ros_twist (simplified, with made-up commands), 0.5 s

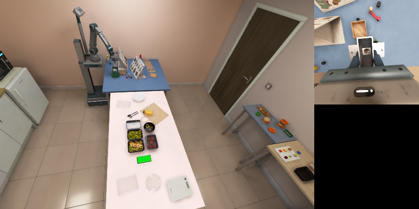R 384 -236 267, 24 -1 -97, -5 -100 0, 37. Base. Camera 398 -2323 1430, 27 64 -72, 96 -26 13

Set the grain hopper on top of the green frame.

twist: {linear: {x: -0.020, y: -0.007, z: -0.043}, angular: {x: 0.00, y: 0.00, z: 0.00}}
gripper: {position: 0.027}
cmd_vel: {linear: {x: 0.000, y: 0.000}, angular: {z: 0.000}}
